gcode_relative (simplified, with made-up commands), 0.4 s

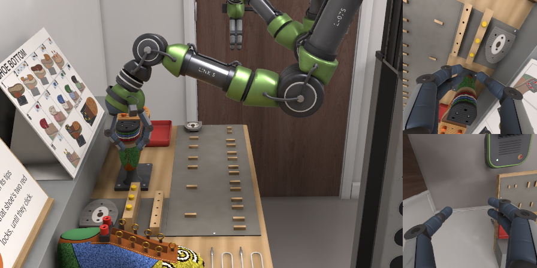R 305 -490 243, 0 0 -100, 3 100 0, 65, tips 0 -41 145, 12 41 147, -12 40 147. L 596 156 167, -3 -2 -100, 96 26 -4, 25, tips 0 21 146, 12 -21 146, -12 -21 147. Base. Camera 424 1307 710, 0 -91 -41, -100 0 -1

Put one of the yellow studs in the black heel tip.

T2 G91 G1 X-0.1 Y6.2 Z-61.8 A-0.2 B0.5 C3.8 S16.3
T2 M100 (thumb) 0.0 -4.5 1.0
T2 M100 (index) 0.0 3.0 -0.4
T2 M100 (middle) 0.0 4.7 0.1
